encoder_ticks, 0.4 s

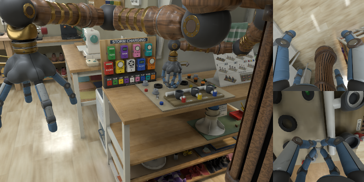R joints 63 62 -96 107 61 -93 -61, 621 -304 81, 1 0 -100, -28 96 -1, 25, tips 0 -23 175, 25 -1 176, 0 22 174, -23 -1 175. L joints -5 88 84 123 -92 -96 61, 375 624 327, -1 0 -100, 100 -1 -1, 195, tips 0 110 179, 110 0 179, 0 -110 179, -110 0 179. Torso joints 376. Camera -231 768 639, 68 -60 -41, -66 -75 0
2760,2757,960,3271,2745,992,1356,25,0,-23,175,25,-1,176,0,22,174,-23,-1,175,1993,3053,3001,3450,1001,954,2741,195,0,110,179,110,0,179,0,-110,179,-110,0,179,376

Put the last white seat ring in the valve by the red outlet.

2814,2755,941,3434,2757,925,1455,10,0,-3,163,-10,0,152,0,-9,152,10,0,153,1992,3052,3002,3449,1001,954,2743,195,0,110,179,110,0,179,0,-110,179,-110,0,179,377
